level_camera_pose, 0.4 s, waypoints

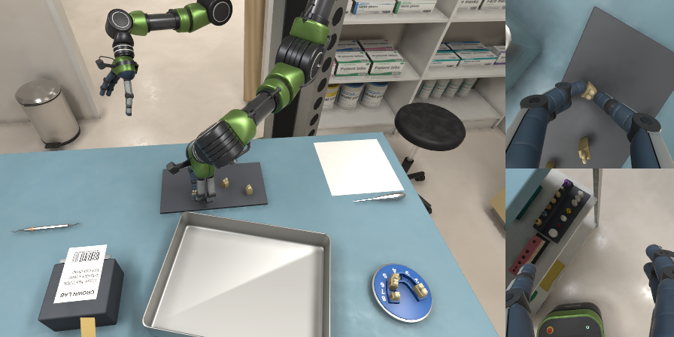R -427 663 873, -33 87 -36, -71 1 70, 126, tips 0 -75 146, 12 74 147, -12 74 147. L -122 669 513, -17 98 -6, -47 -3 88, 16, tips 0 12 146, 12 -12 147, -12 -29 147. Base. Camera 703, 2 75 66, 100 -3 0
R393666468467587464429501570126t500500500i500500500m500500500 L470667378483598494453497588016t500500500i500500500m500500500 B500500500

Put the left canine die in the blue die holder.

L470664378483598494453497588001t500495498i500508497
